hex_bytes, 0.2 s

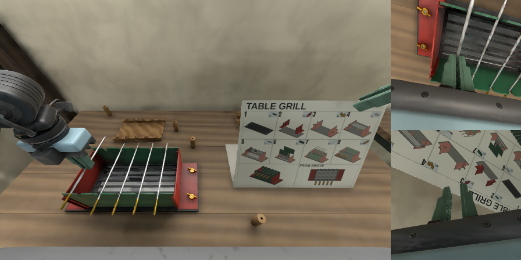R 376 167 243, -1 88 47, -76 30 -58, 16. L -298 325 179, -1 100 0, 100 1 0, 4. Base. Head 0 47. Camera 481, 0 73 69, 100 0 0

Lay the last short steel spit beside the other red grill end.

800800800800800800DB27E0803811800800800FFF800800800800800
